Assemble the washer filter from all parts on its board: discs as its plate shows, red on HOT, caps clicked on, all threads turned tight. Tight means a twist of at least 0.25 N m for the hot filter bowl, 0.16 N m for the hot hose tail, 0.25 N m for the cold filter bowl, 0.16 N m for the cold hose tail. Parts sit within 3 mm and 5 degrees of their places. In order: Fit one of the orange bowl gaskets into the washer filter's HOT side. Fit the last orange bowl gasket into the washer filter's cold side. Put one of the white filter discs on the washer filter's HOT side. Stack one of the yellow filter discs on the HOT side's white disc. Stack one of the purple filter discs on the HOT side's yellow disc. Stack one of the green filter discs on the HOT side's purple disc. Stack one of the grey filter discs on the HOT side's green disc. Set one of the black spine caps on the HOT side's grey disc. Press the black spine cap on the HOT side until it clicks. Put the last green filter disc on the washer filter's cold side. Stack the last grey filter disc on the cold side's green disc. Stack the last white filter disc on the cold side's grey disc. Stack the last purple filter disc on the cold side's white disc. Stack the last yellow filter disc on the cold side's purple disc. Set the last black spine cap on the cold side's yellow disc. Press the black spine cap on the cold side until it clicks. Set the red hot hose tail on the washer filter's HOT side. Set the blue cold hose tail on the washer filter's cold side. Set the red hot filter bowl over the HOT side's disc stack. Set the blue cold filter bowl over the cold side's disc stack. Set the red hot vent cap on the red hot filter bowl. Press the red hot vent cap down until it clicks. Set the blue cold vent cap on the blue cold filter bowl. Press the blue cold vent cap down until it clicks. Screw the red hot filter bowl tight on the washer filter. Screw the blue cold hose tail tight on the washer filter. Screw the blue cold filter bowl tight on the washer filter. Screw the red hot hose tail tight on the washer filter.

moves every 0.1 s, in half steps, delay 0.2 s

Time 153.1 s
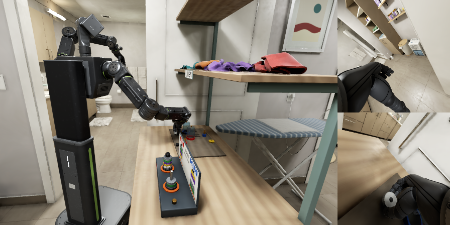C515 R514620531500600500466500594033t513514605i520559606m506559606r492534555l482533550e471559463 L396503611500600500469500405080t513510603i518411604m503410605r489410602l476412586e313451578

Rt502523495i499492497m499490496l500500498
R499496497t502524494i499490497m499489496r500500497
R497488497500502500500t502524494i498487497m499488496l501500498
R494478492500506500500i498487497m500488496r500500498l501500498
R488466475500512500500r500500498
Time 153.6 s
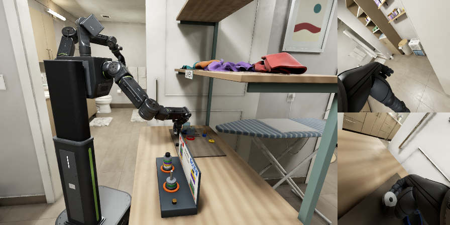C515 R514620531500600500466500594029t513516604i520558605m505558605r492534553l482533548e471559463 L396503611500600500469500405080t513510603i518411604m503410605r489410602l476412586e313451578

R480458455500520500500r500500498l500500498
R470452426500530500500
R465450405502540501500r500500498l500500498
R460450389502546501500
R459452380500550500500
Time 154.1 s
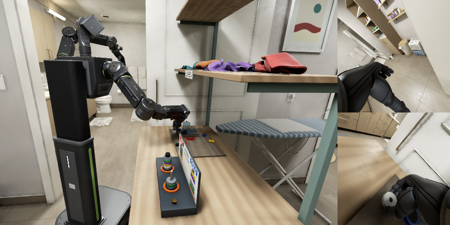C515 R511614523500600500478500598029t513516604i520558606m505557605r492534550l482533545e463556451 L396503611500600500469500405080t513510603i518411604m503410605r489410602l476412586e313451578

R461456374500552500500t501524493m500489496r500501498l500501499e375496427
R463460373500552500500e372498443
R465464374500552500500e371500457
R467464374500552500500e373506475
R469468375499552502500e381504484
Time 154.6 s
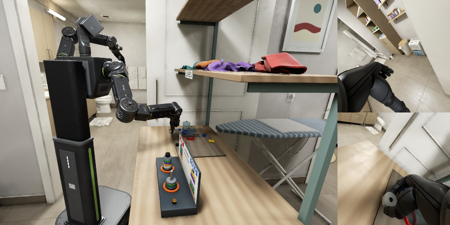C515 R504605500501600501512499599029t513516604i520558606m505557605r492534548l482534544e439554436 L396503611500600500469500405080t513510603i518411604m503410605r489410602l476412586e313451578

R470470373499554502500t501523494r499501499l500501499
R472472374499554502500
R475470375498552499500
R480470375498552499500
R482472375498552499500e430498507
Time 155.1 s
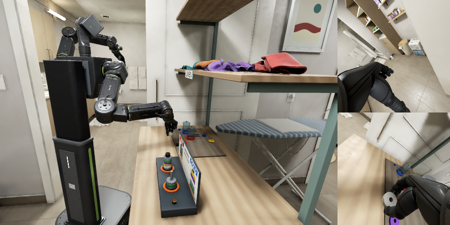C515 R499598475500600501547499588029t512516604i520558606m505557605r491535547l482535543e418553433 L396503611500600500469500405080t513510603i518411604m503410605r489410602l476412586e313451578

R485474372500552500500e440506513
R487474373500552500500
R488476369500552500500
R493474368500552500500
R496476365500552500500e489506507
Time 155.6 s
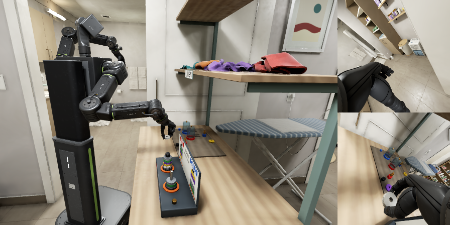C515 R496592447501600500577499564029t512516604i520558606m505557605r491535547l482535543e406552434 L395503611500600500469500405080t513510603i518411604m503410605r489410602l476412586e313451578

R501476363498552499500e509528518
R504478360500552500500e521534518
R505480358499552502500e528516503
R509482357499552502500e535498491
R512484354497552501500e544490483
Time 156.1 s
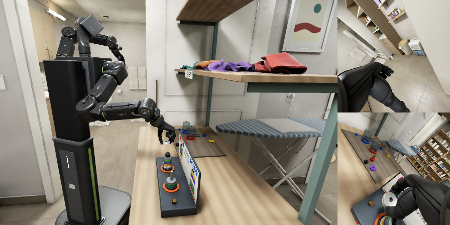C515 R496588423501600501593499536029t512516604i520558606m505557605r491535547l482535543e407554435 L395502611500600500469500405080t513510603i518411604m503410605r489410602l476412586e313451578

R519486354498552499500
R521490361498550499500
R520494382498546499500
R518498407498538499500
R513502439497530501500e534492495
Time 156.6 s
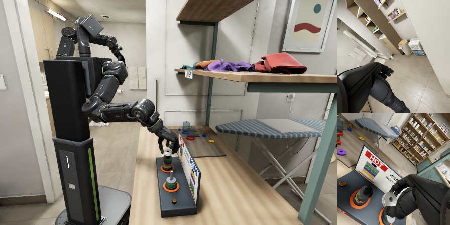C515 R499585394500600501600500502029t512516604i520558606m505557605r491535547l482535543e416551431 L395502611500600500469500405080t513510603i518411604m503410605r489410602l476412586e313451578

R508504465497522501500e525504502
R505504485498514499500e516512508
R502502494498508499500t503524494r500501500e511516510
R501500498498504499500
hold
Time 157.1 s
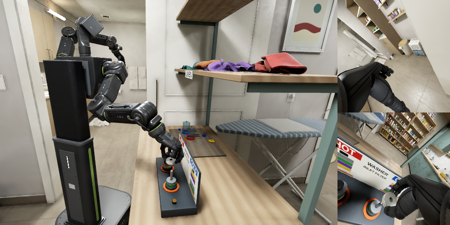C515 R501586383500600501599500484029t512516604i520558606m505557605r491535547l482535543e421551431 L396502611500600500469500405080t513510603i518411604m503410605r489410602l476412586e313451578

hold
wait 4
R497500503
hold
hold
hold
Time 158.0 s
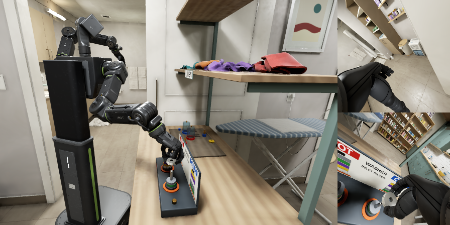C515 R501586383500600500598500482029t513516604i520558606m505557605r491536547l482535543e422552432 L396502611500600500469500405080t513510603i518411604m503410605r489410602l476412586e313451578

hold
R500518500
R502536501
R502546501
R502540501
R500532500t501524494i498487496m500490497
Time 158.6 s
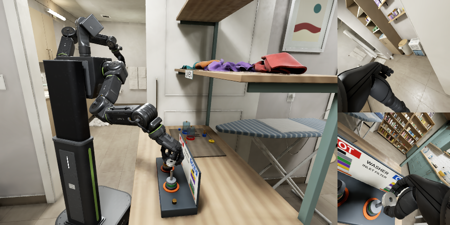C515 R502589383500600500598500482029t513516604i520558606m505557605r491536547l482535543e422553433 L395502611500600500469500405080t513510603i518411604m503410605r489410602l476412586e313451578

R498524499
R498520499
R497520501
R497526501
R497532501
